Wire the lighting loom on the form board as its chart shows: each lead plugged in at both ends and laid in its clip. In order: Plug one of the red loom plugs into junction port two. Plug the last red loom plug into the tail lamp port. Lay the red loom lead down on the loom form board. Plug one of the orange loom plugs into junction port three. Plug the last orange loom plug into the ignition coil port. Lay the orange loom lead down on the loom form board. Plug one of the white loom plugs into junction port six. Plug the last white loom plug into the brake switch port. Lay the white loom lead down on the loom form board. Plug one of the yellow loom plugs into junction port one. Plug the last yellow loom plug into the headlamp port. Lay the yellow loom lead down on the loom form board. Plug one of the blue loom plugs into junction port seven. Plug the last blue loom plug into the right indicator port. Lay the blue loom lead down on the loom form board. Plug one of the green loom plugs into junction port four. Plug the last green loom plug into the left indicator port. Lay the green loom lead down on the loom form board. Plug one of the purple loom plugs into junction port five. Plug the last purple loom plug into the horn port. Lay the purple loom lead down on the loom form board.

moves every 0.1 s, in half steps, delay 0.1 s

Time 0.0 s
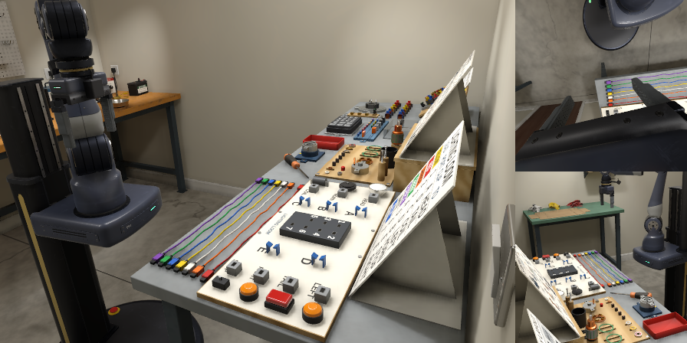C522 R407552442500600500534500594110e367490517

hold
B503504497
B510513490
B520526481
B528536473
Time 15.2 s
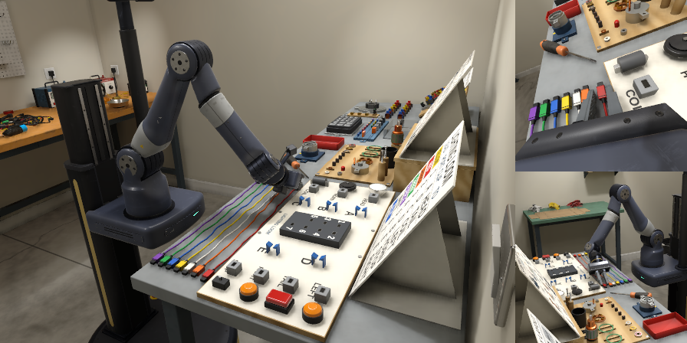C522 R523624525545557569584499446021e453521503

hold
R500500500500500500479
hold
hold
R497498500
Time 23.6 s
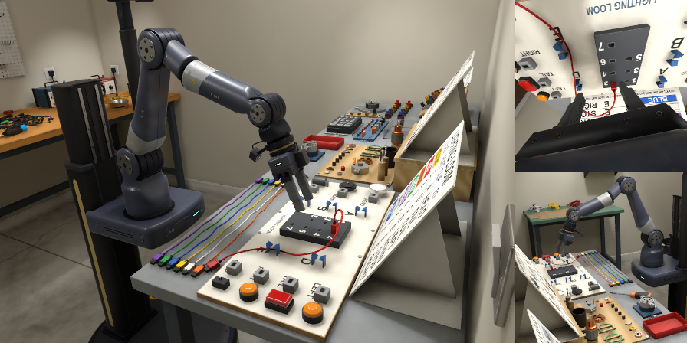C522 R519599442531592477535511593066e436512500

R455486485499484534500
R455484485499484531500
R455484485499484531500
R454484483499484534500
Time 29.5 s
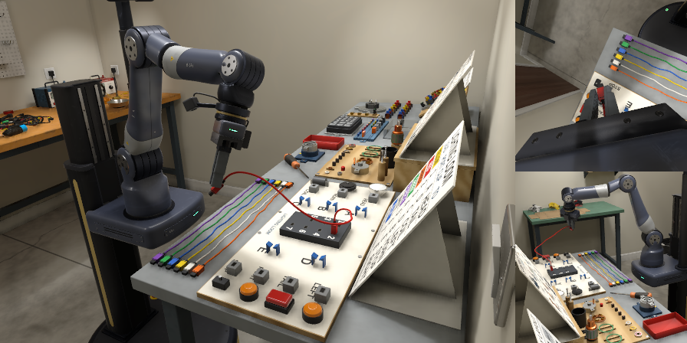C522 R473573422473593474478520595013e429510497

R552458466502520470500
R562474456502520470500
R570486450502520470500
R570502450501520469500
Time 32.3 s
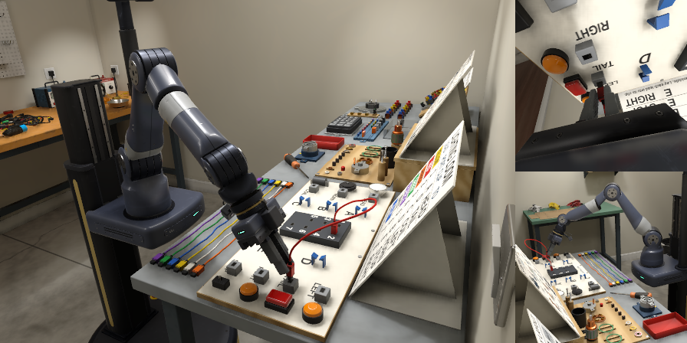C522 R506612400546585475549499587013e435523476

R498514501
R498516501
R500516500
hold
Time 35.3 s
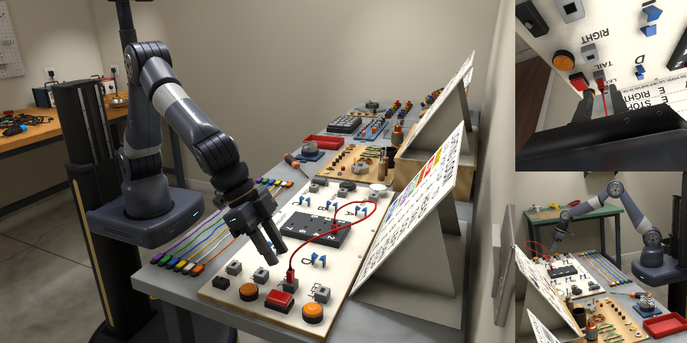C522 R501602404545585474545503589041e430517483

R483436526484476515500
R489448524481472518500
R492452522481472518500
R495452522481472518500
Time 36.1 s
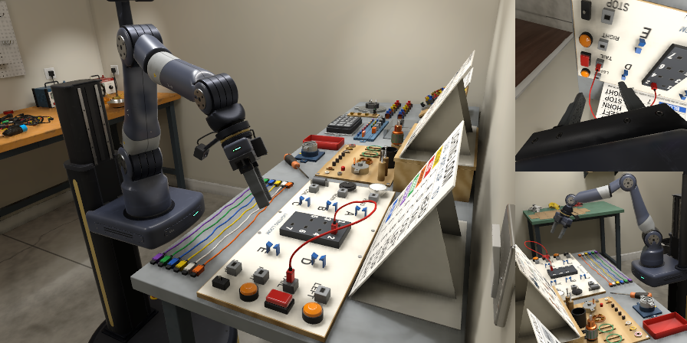C522 R497581413536587467504534594068e424509496

R506452521481472515537
R508452519482472516500
R509452521481474518500
R509454521481474518500
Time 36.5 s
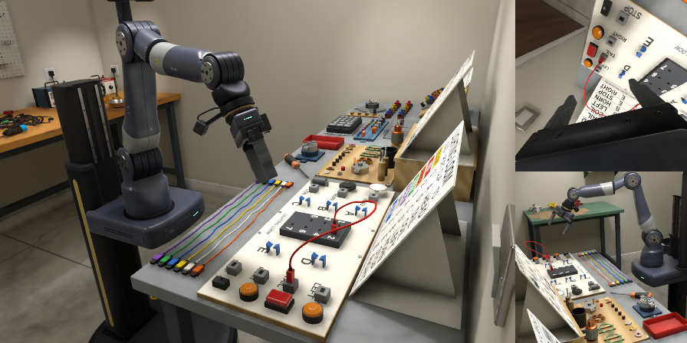C522 R499570418533586461480546586104e422507501

R511452520481472515500
R511454520481472515500
R511456520482474516500
R509460518486478514500
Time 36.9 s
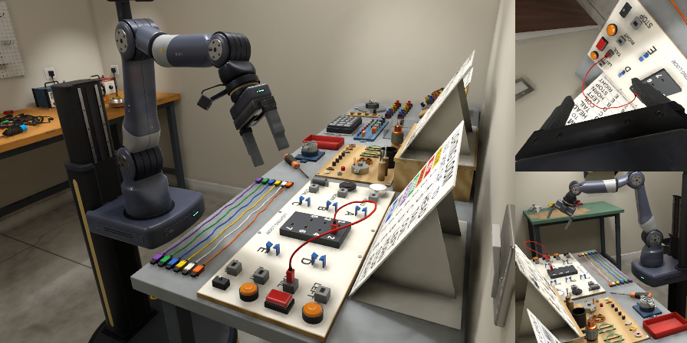C522 R501560423531584455457554572110e421506505

R507468512487484510500
R503480508492490506500
hold
hold
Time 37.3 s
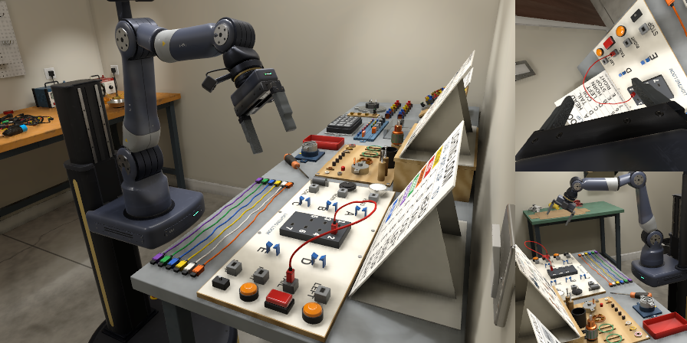C522 R503554425530583452446556563110e420505508

R497500500500500500500
hold
hold
R500500500
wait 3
R523498490501496502500
R549500482501492504500
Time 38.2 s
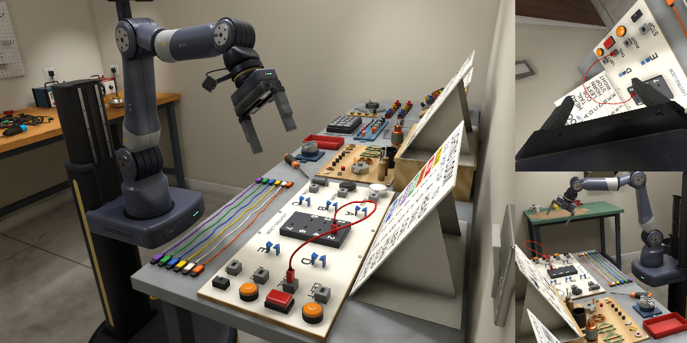C522 R503554425530583452446556563110e420505508

R570502473501488507500
R579500468501488507500
R578500469501488504500
R570500473501488504500
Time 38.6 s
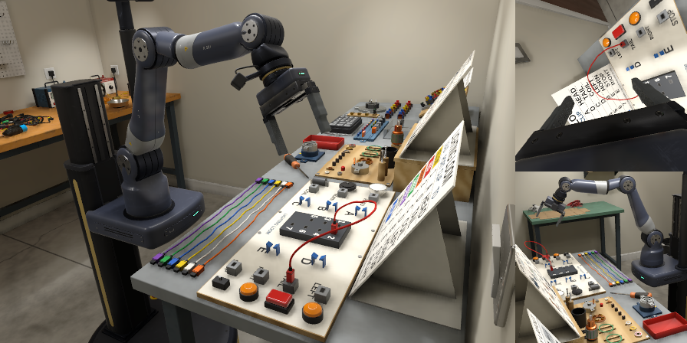C522 R521555418530585456437552558110e437514496

R554498478501490504500
R539500485500494503500
R518498494
hold
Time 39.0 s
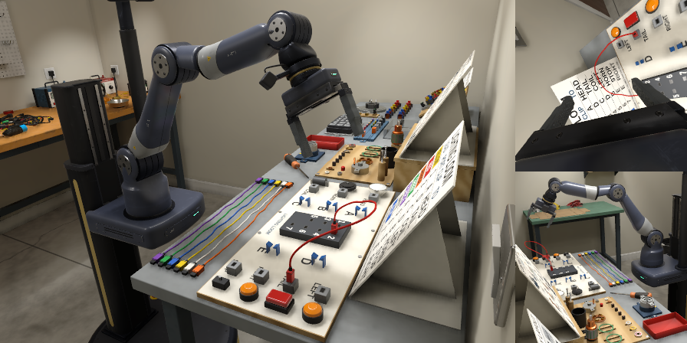C522 R530555415529586458433550555110e446521490

R497496500
hold
hold
hold
R510518500492496499460
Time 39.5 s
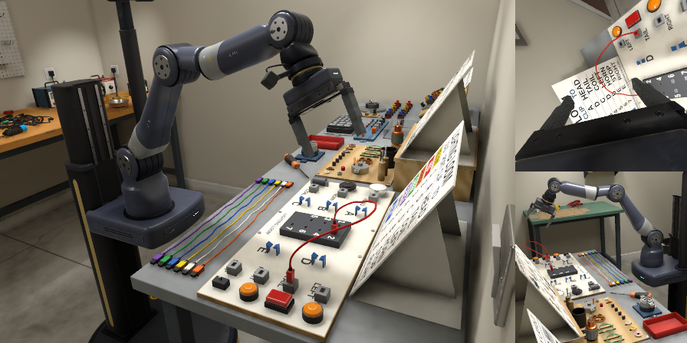C522 R530555415530586458433550555110e447522490

R524540499482492499460
R536558497472490500460
R542566498467490500460
R542566495469490499460
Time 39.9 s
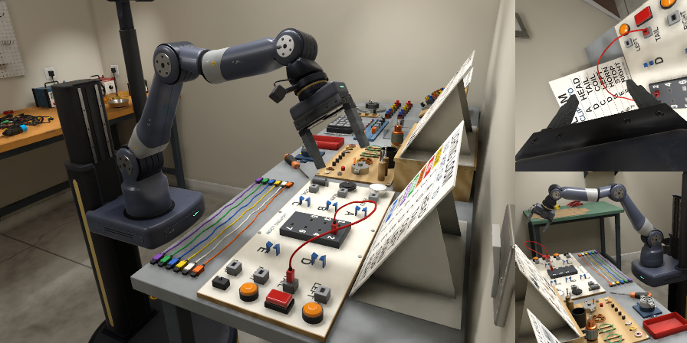C522 R535563414532580449431557545086e447521492

R540562489473492498460
R533558477483494501460
R525546467493498501466
R516534469
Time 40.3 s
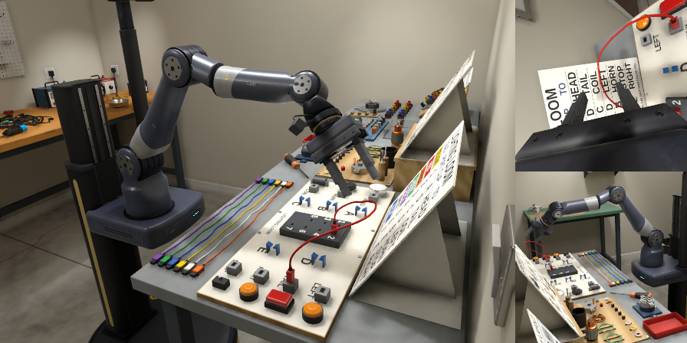C522 R545578410535569436428563529046e454526491

R511526476
R508518481
R506516482
R504508489
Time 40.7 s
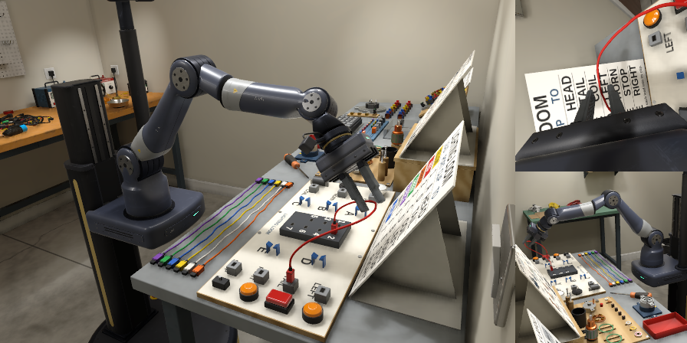C522 R548583405535568436429564529025e457530488

hold
R498498501
R498498501499500498474
hold
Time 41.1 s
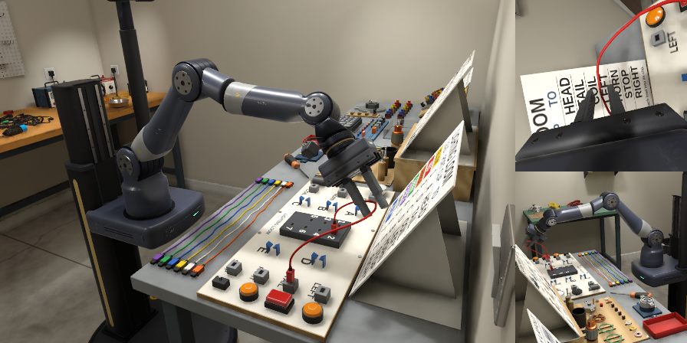C522 R549585404535568436429564529025e458531487

hold
hold
hold
hold
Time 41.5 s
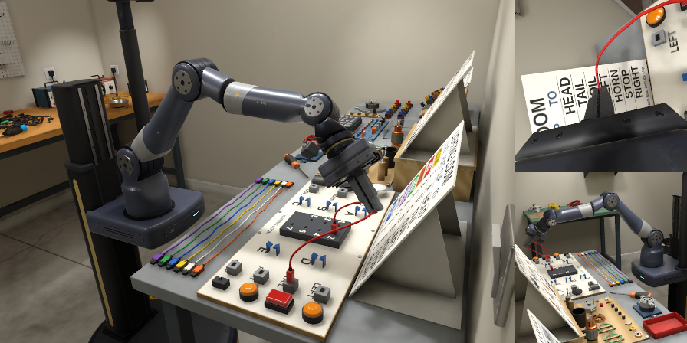C522 R549585404536568436429564529002e458531487

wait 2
R486506508510504503500
R478514517518510504500
R472518522524514504500
R467524526528516506500
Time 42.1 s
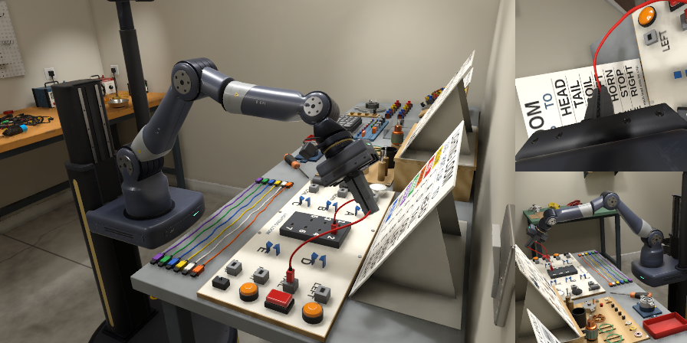C522 R546586406533572439429561535002e457531487

R465524527531516506500
R464524529531516506500
R464524529531516506500
R465524530531518506500
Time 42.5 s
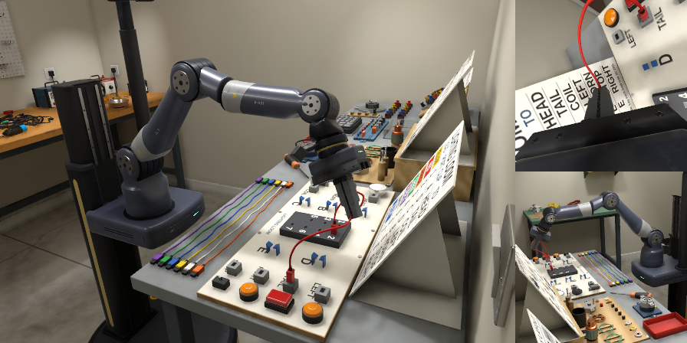C522 R540592411523585453432548555002e457531486

R467528529531518506500
R468536528529516508500
R471544525529516508500
R475552523528516506500
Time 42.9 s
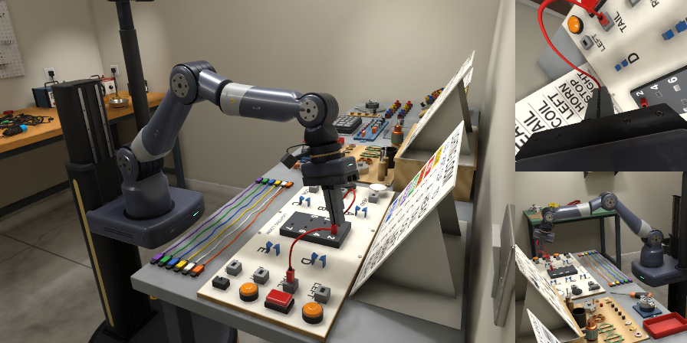C522 R532600418512596474439528574002e457534483

R481558518522512505500
R486560514518510504500
R489550509512508503500
R492536506508504501500
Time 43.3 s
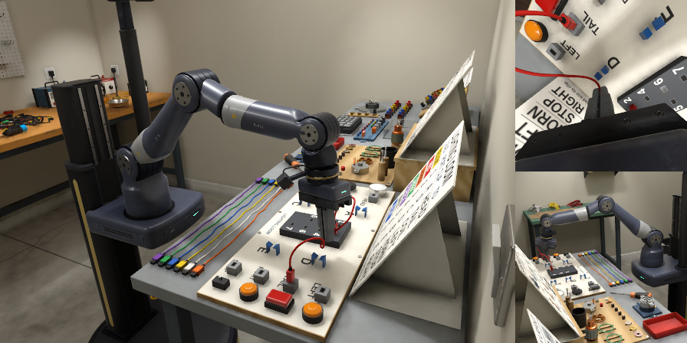C522 R529613422507599489446513583002e459538479

R495516504
R497504502
R498498501500500500500
hold
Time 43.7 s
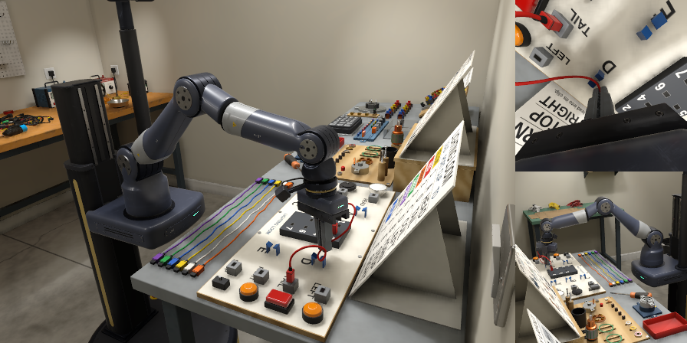C522 R528616422506599491447511584002e459539478

hold
hold
R500506503
R501512504
R500516503
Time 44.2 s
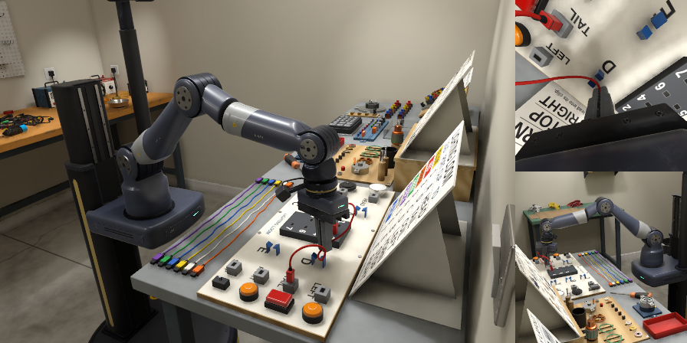C522 R528617422506599491447511584002e460539478

R498516501
R498518501
R500518500
R505510496
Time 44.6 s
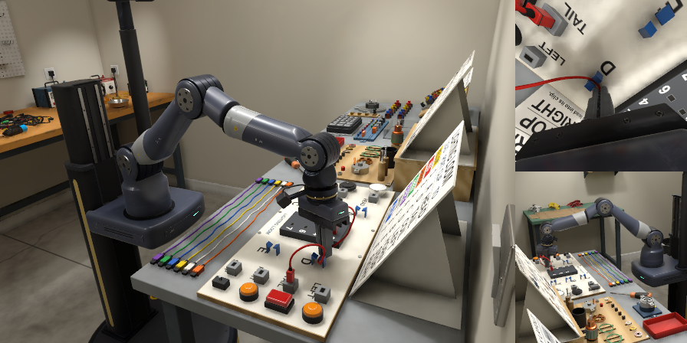C522 R528621423506599491447511584002e460540478

R508502494
hold
R500498500
hold
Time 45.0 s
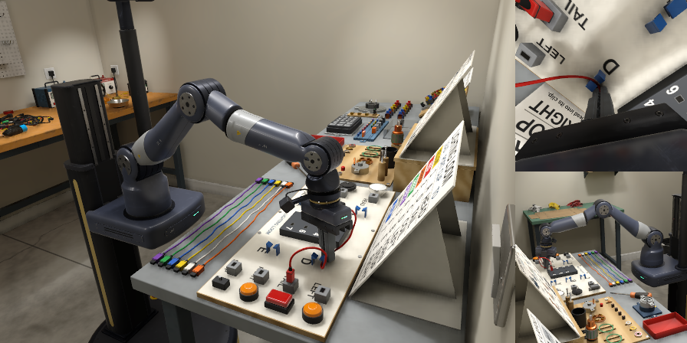C522 R530622422506599491447511584002e461542477

hold
hold
R498498501500500500510
hold
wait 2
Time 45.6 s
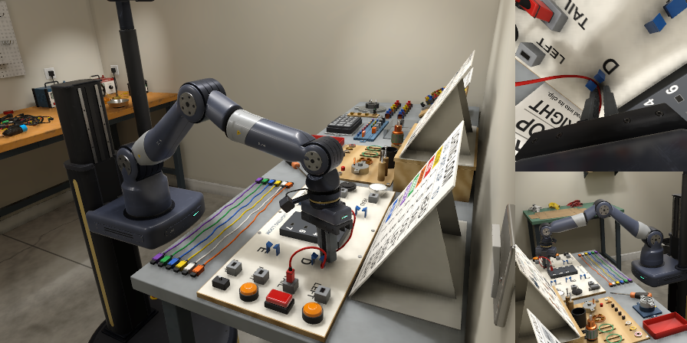C522 R530622422506599491447511584012e462542477

R498486501
R497462502
R497448505
R497448505
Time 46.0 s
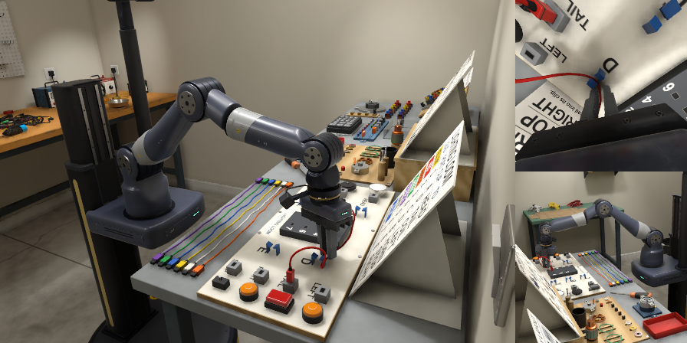C522 R530617422506599491447511584012e460540478

R495462504
R497482502
hold
hold
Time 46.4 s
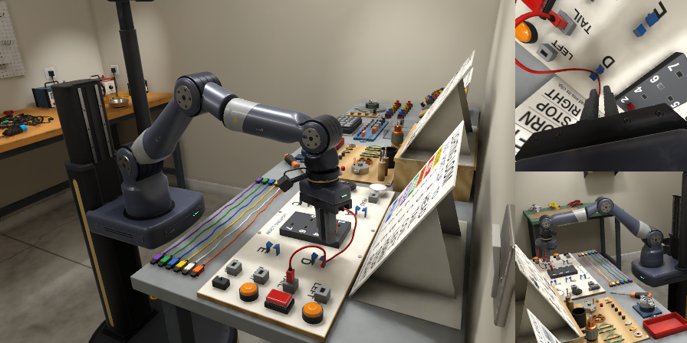C522 R529611423506599491447511584012e460538479

hold
hold
R494464502493496508500
R487428503487492516515
R474410505482488519500
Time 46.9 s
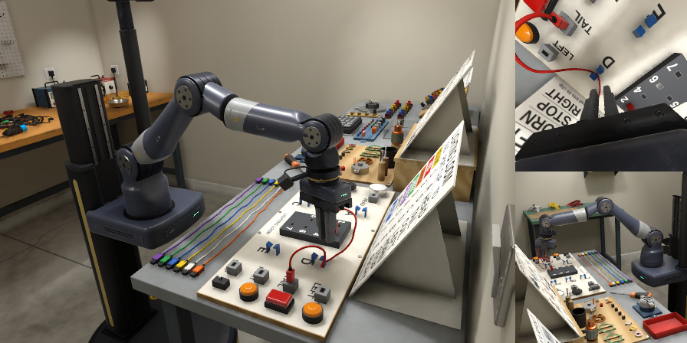C522 R529609423504599489445511583012e460538480

R457414506480486523500
R425434506478486527500
R400464505478486527500
R388482504479486525500
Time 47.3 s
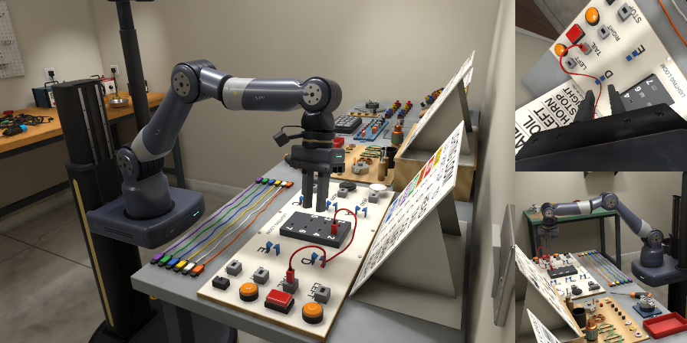C522 R519592424489596475436512576027e456530487

R384488505480488523500
R381492505480488523500
R384498505479488525500
R388514507477486526500
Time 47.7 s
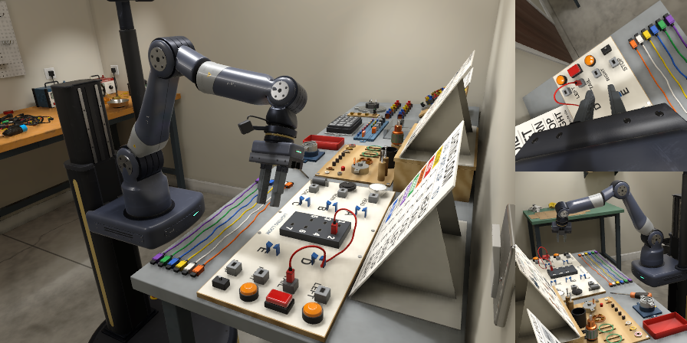C522 R492589425474586456425511566027e438514498

R397534508478486527500
R411556507480486526500
R424574507479486525500
R435582508480488523500
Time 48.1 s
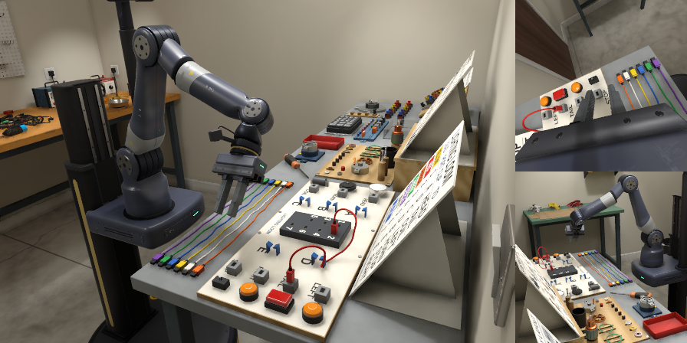C522 R473596426465573441418507557027e433510502

R447582507482490522500
R466570499487492516500
R482554494493494508500
R491530495498498504500
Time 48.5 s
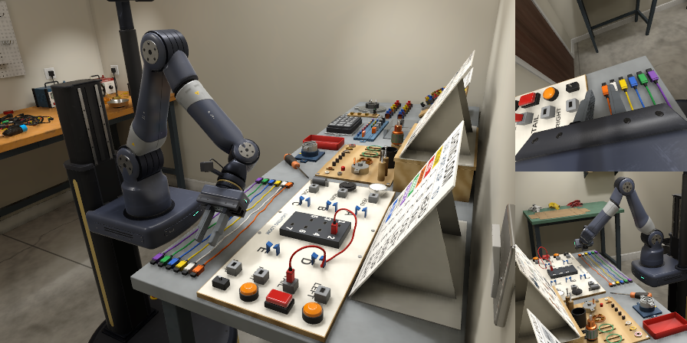C522 R461614426461558429413501549027e441515497

R496510498
hold
hold
hold
R498510497500500500485
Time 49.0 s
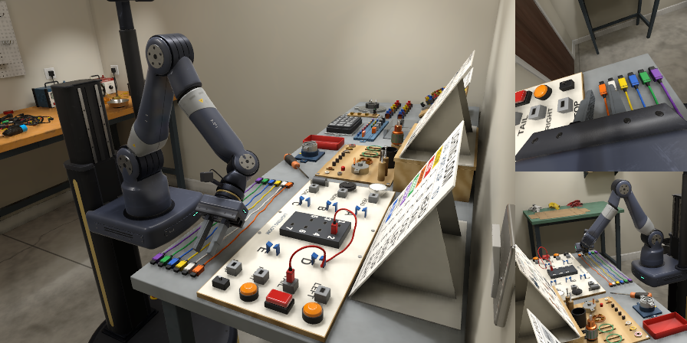C522 R461617426460557429413500549027e442516497

R496520495
R498524497500502500500
R499522498
R497520500
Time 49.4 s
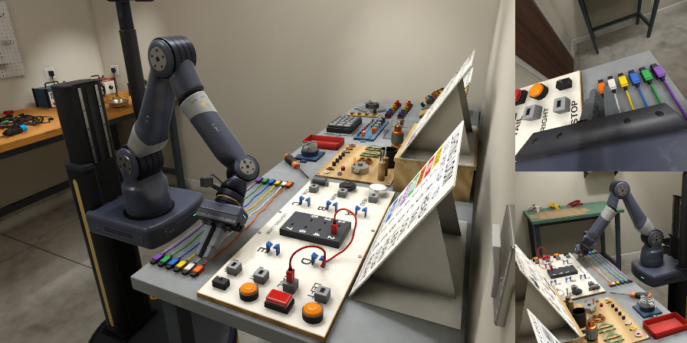C522 R460621425459557429413500549012e445518494

R499518498
R506512495
R514504492
R511498494
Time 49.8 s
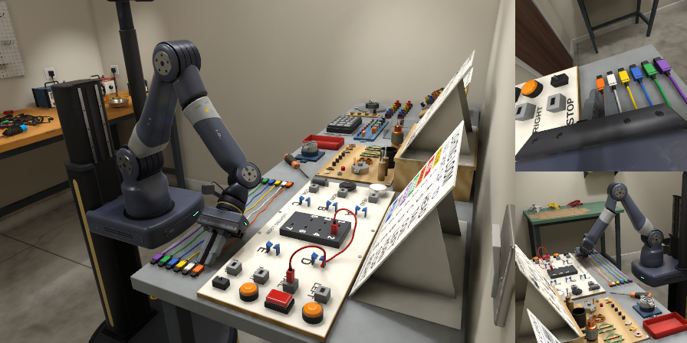C522 R461625424459557429413500550012e447520492

hold
R498500501
R497500502500500500509
hold
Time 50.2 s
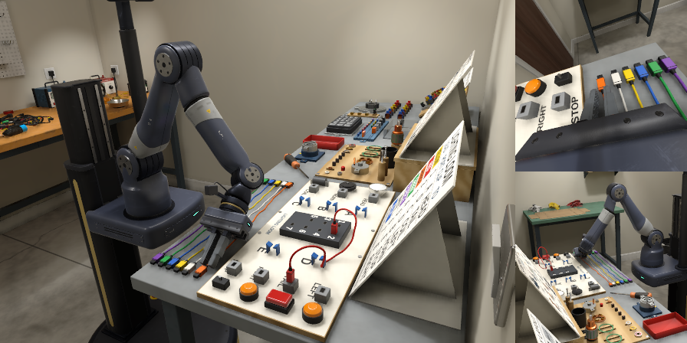C522 R462624424459557429413500550012e447521492

R497498500
hold
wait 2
R497500500
R494500499
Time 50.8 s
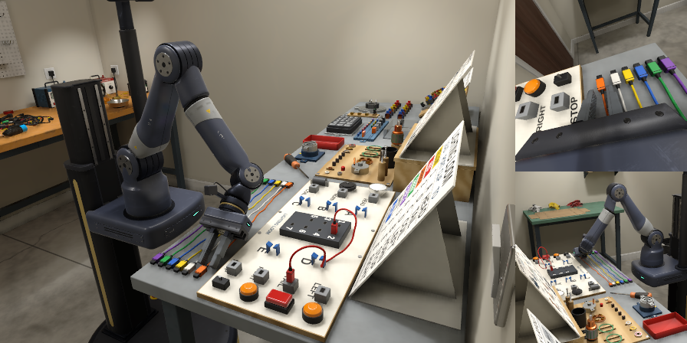C522 R462624424459557429413500550021e447520492

R491500492
R489498483499502498500
R487498480
R488500482500500500500
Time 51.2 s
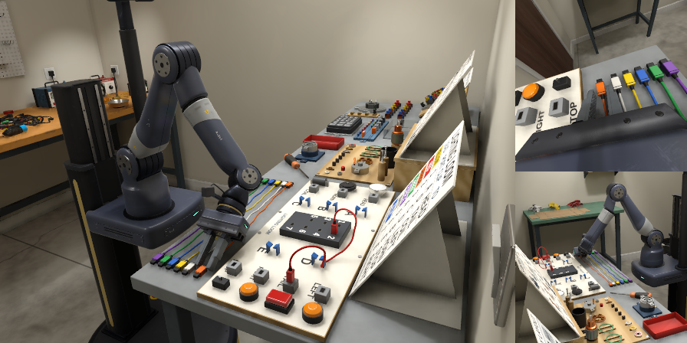C522 R460624421459557429414500550021e446521491

R491500489
hold
hold
R498498501500500500479
